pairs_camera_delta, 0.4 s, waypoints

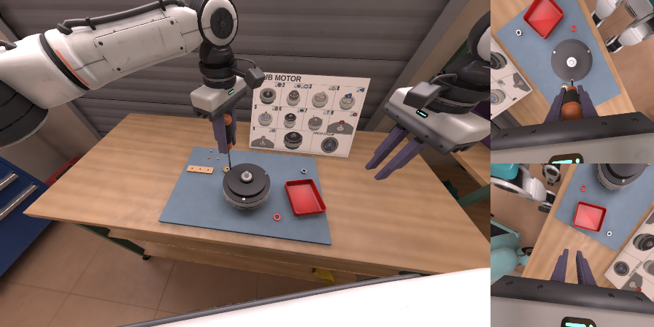R 311 14 384, -1 66 75, -22 -74 64, 20. L -49 -52 447, 0 65 76, -51 65 -56, 29. Base. Head -8 49. Camera 509, 0 -66 -75

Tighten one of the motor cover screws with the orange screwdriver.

R: position x=+0 y=+0 z=+0 | L: position x=+1 y=+0 z=+1 rotation rx=+0.0 ry=+35.4 rz=+40.8 grip=-29 | base forward=+0 left=+0 turn_left=+0.0
